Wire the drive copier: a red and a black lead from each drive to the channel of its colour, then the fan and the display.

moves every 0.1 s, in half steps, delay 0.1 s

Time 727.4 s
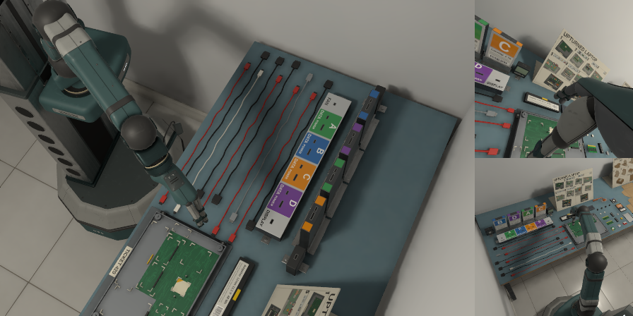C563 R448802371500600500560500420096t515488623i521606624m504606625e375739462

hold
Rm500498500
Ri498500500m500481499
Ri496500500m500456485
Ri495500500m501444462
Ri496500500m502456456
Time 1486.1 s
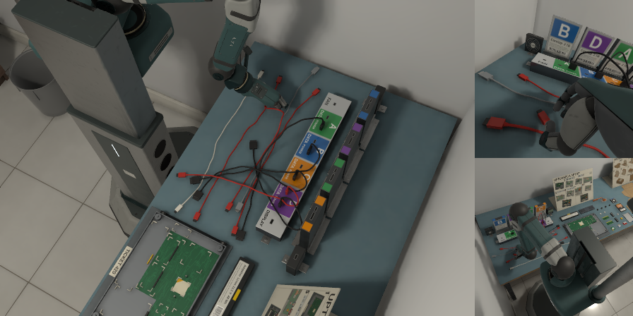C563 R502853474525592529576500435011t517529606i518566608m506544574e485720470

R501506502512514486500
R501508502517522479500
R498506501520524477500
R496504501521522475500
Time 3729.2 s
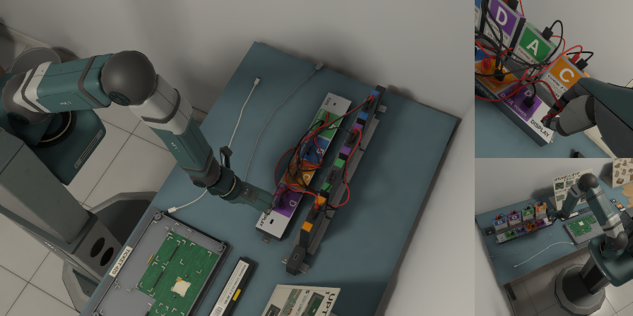C563 R489833382512599508591493458000t516541624i516560625m507545563e434696394

R447466565515506493500
R446466567515506493500
R448468560513504494500
R466480538509502498500
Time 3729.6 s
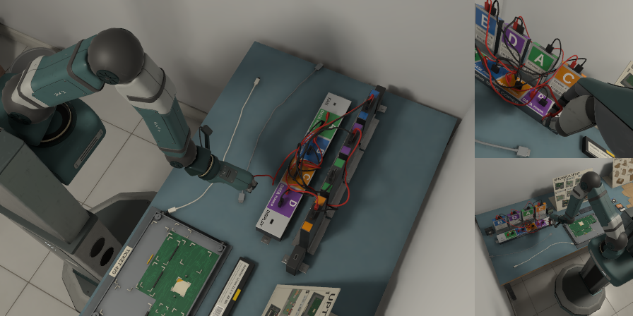C563 R478825396518597517588492453000t516541624i516560625m507545563e429689400

hold
R501500504
R501500502
hold
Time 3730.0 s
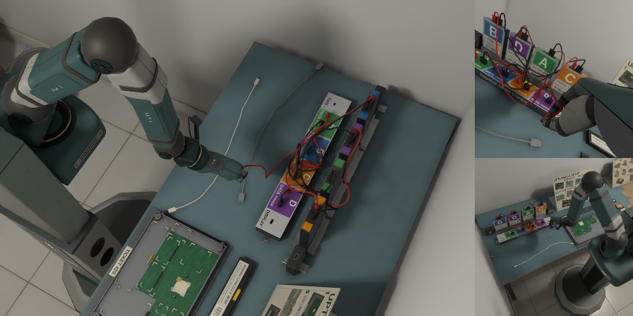C563 R475823399518596520588493453000t516541624i516560625m507545563e429688401

R500498503
R506488513497490505500
R512474524492482512500
R512462534488474517500
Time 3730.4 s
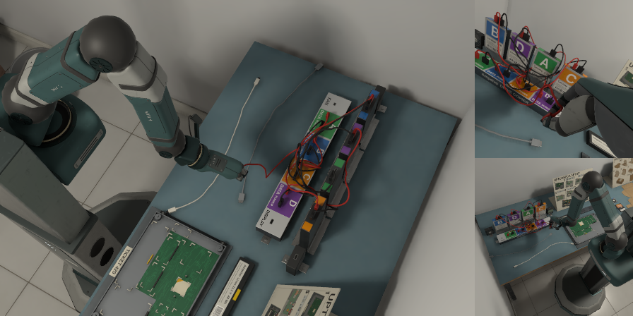C563 R476821401515597519590494457000t516541624i516560625m507545563e426685403

R509456539488470520500
R505450542488470520500
R503446542488470520500
R497440544489470519500
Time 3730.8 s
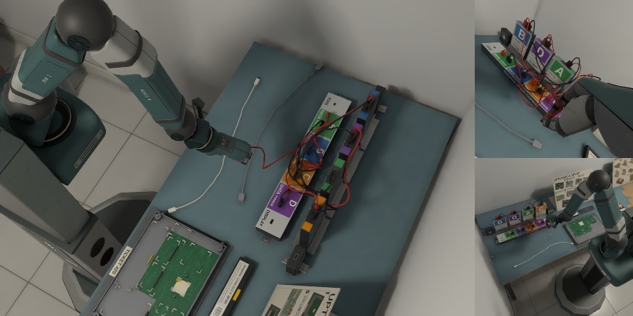C563 R477812409498599511597505477000t516541624i516560625m507545563e416675409

R491438543489468519500
R485436543489468519500
R485438538491470518500
R490460526494480512500
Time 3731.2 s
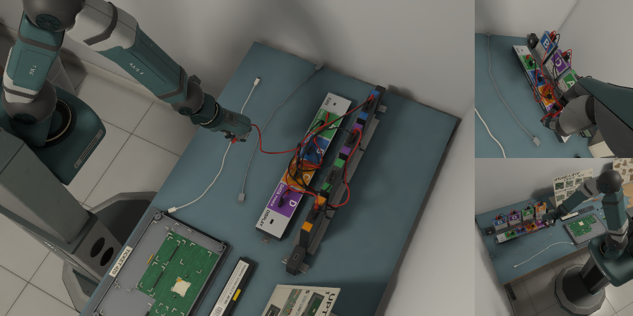C563 R474799416483599501599517499000t516541624i516560625m507545563e404668413

R496486511
hold
hold
hold
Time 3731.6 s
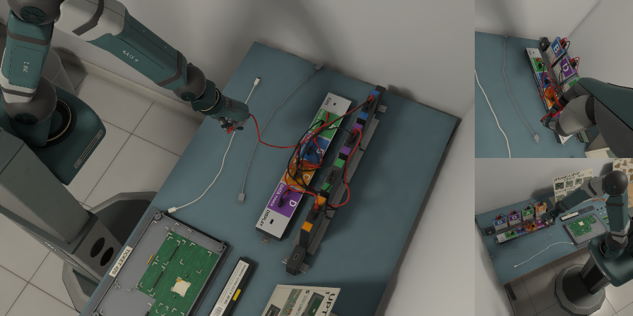C563 R473795418479598498598521504000t516541624i516560625m507545563e402667414

hold
B503500500
B511500500
B522500500
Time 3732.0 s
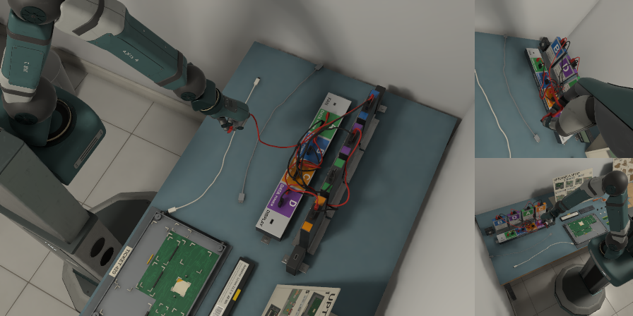C563 R473795419479598498598521504000t516541624i516560625m507545563e403667415

B534500500
B544500500
B553500500
B559500500
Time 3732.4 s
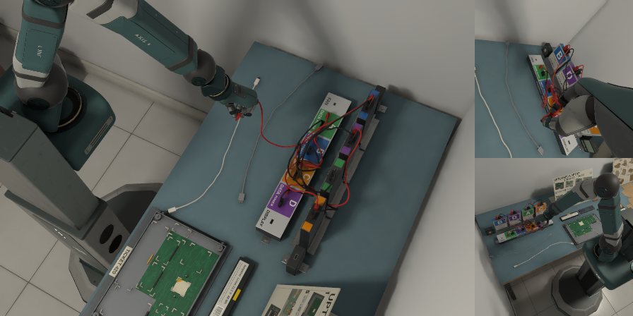C563 R481795433479598498598521504000t516541624i516560625m507545563e412667431

B564500500
B567500500
B567500500
B565500500
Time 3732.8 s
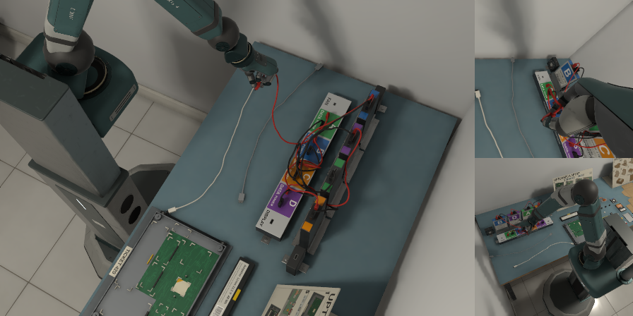C563 R494795457479598498598521504000t516541624i516560625m507545563e426667455

B560500500
B555500500
B546500500
B537500500
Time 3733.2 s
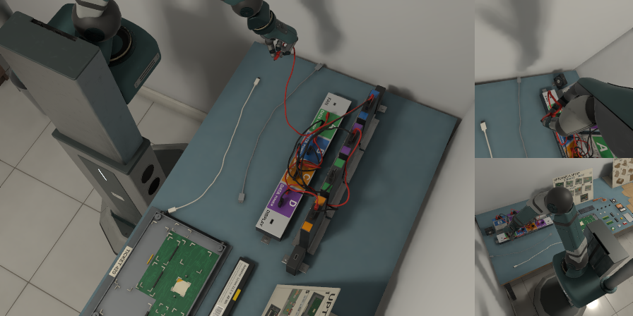C563 R507795479479598498598521504000t516541624i516560625m507545563e437667476

B526500500
B514500500
hold
hold
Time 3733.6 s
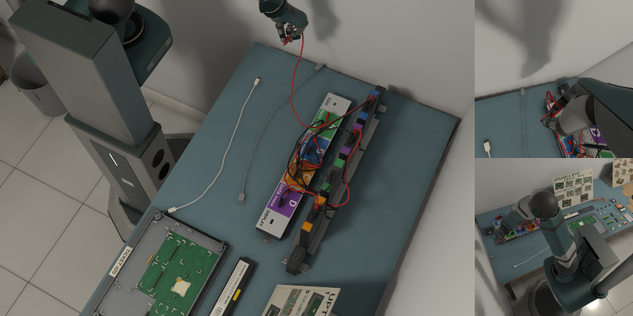C563 R511795487479598498598521504000t516541624i516560625m507545563e441667482

hold
hold
Rt501510497
R500500500
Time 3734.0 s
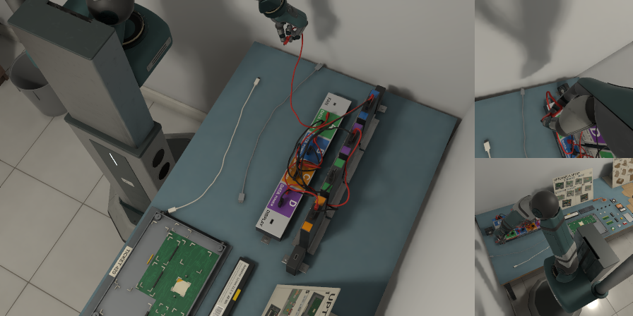C563 R511795487479598498598521504000t516541624i516560625m507545563e441667482

hold
hold
R514496460501512494500
R528490421501524489500
